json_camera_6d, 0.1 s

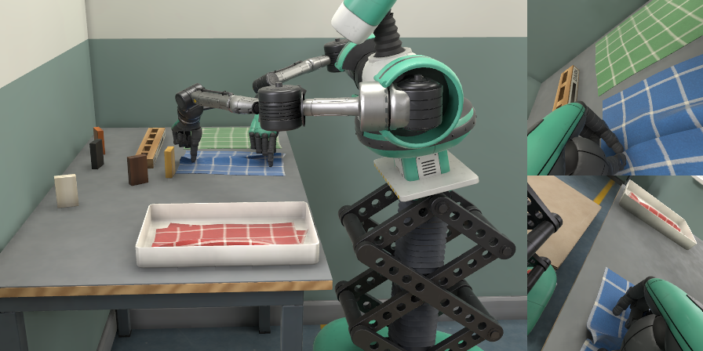R 23 -47 1768, 8 94 33, -12 33 -93, 29, tips 15 16 125, 15 77 125, 7 43 74, -10 40 66, -21 40 59. L -199 -53 1773, -1 95 32, 24 32 -92, 0, tips 14 -40 124, 16 -54 125, 6 -45 63, -10 -43 56, -22 -42 51. Base. Camera 1352, 0 -94 -33
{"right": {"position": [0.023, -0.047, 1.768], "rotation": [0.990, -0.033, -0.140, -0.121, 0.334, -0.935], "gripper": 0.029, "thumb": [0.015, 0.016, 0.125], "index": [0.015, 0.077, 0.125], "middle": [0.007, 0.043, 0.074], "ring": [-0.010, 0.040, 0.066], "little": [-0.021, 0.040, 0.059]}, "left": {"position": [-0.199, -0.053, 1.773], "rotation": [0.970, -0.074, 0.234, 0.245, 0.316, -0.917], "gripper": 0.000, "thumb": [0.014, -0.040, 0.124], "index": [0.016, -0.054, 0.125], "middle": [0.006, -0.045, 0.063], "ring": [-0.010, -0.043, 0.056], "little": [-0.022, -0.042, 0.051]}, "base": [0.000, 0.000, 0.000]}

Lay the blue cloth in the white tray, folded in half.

{"right": {"position": [0.023, -0.043, 1.771], "rotation": [0.989, -0.035, -0.143, -0.123, 0.339, -0.933], "gripper": 0.000, "thumb": [0.018, 0.050, 0.114], "index": [0.019, 0.044, 0.115], "middle": [0.007, 0.043, 0.071], "ring": [-0.010, 0.040, 0.063], "little": [-0.021, 0.040, 0.057]}, "left": {"position": [-0.200, -0.051, 1.773], "rotation": [0.970, -0.074, 0.233, 0.244, 0.313, -0.918], "gripper": 0.000, "thumb": [0.016, -0.048, 0.121], "index": [0.017, -0.047, 0.123], "middle": [0.006, -0.045, 0.062], "ring": [-0.011, -0.043, 0.056], "little": [-0.021, -0.041, 0.052]}, "base": [0.000, 0.000, 0.000]}
